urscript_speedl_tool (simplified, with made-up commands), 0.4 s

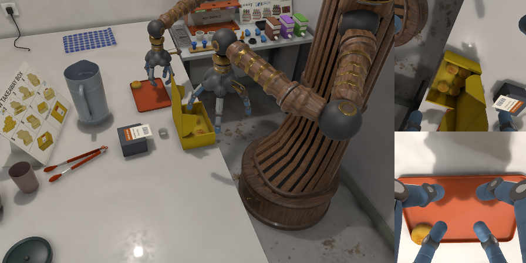R -201 996 1429, -2 100 -1, -47 -2 -88, 67, tips 0 -43 179, 43 0 179, 0 43 179, -43 0 179. L 78 789 944, -2 100 5, -9 5 -99, 195, tips 0 109 179, 110 0 179, 0 -110 179, -110 0 179. Base. Camera 1836, 0 69 72, 100 0 0

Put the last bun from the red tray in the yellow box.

right: speedl(in_tool([-0.233, 0.024, 0.031, 0.03, 0.04, -0.05]), a=5)
right: rq_move(168)
right: set_thumb([0.000, 0.000, 0.000])
right: set_index([0.000, 0.000, 0.000])
right: set_middle([0.000, 0.000, 0.000])
right: set_ring([0.000, 0.000, 0.000])
left: speedl(in_tool([0.000, 0.000, 0.000, 0.00, 0.00, 0.00]), a=5)
left: rq_move(0)
left: set_thumb([0.000, 0.000, 0.000])
left: set_index([0.000, 0.000, 0.000])
left: set_middle([0.000, 0.000, 0.000])
left: set_ring([0.000, 0.000, 0.000])
set_base([0.000, 0.000, 0.000])
